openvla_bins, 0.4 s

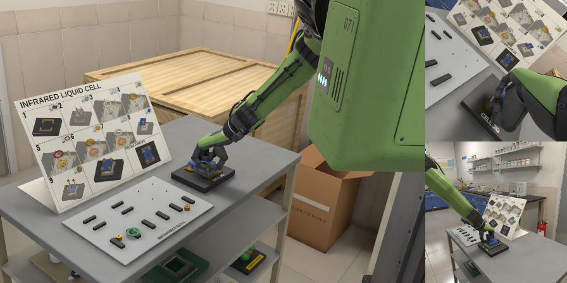R -13 84 1267, -7 90 43, -91 -24 34, 2, tips 14 35 106, 21 59 108, 7 44 70, -10 41 62. Base. Camera 658, 7 -90 -42

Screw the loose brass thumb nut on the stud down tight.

128 128 128 128 128 128 11 129 122 130 127 135 130 128 128 128 128 128 128 128 128 128
